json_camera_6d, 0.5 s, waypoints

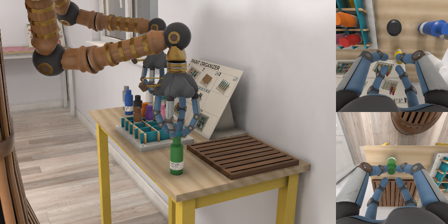R 26 52 1212, 0 96 27, 33 -25 91, 37, tips 0 -29 179, 28 0 179, 0 28 179, -28 0 179. L -49 -98 1785, -1 96 27, -94 -10 32, 36, tips 0 28 178, 28 0 178, 0 -28 179, -28 0 179. Base. Camera 1351, 0 -96 -27
{"right": {"position": [0.026, 0.052, 1.212], "rotation": [-0.944, -0.091, 0.316, 0.329, -0.254, 0.909], "gripper": 0.037, "thumb": [0.000, -0.029, 0.179], "index": [0.028, 0.000, 0.179], "middle": [0.000, 0.028, 0.179], "ring": [-0.028, 0.000, 0.179]}, "left": {"position": [-0.049, -0.098, 1.785], "rotation": [-0.335, 0.252, -0.908, -0.942, -0.095, 0.321], "gripper": 0.036, "thumb": [0.000, 0.028, 0.178], "index": [0.028, 0.000, 0.178], "middle": [0.000, -0.028, 0.179], "ring": [-0.028, 0.000, 0.179]}, "base": [0.000, 0.000, 0.000]}

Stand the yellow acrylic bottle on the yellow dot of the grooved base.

{"right": {"position": [0.026, 0.052, 1.212], "rotation": [-0.944, -0.091, 0.316, 0.329, -0.255, 0.909], "gripper": 0.038, "thumb": [0.000, -0.029, 0.179], "index": [0.028, 0.000, 0.179], "middle": [0.000, 0.029, 0.179], "ring": [-0.029, 0.000, 0.179]}, "left": {"position": [-0.050, -0.098, 1.813], "rotation": [-0.334, 0.259, -0.906, -0.943, -0.093, 0.321], "gripper": 0.036, "thumb": [0.000, 0.028, 0.178], "index": [0.028, 0.000, 0.178], "middle": [0.000, -0.028, 0.179], "ring": [-0.028, 0.000, 0.179]}, "base": [0.000, 0.000, 0.000]}
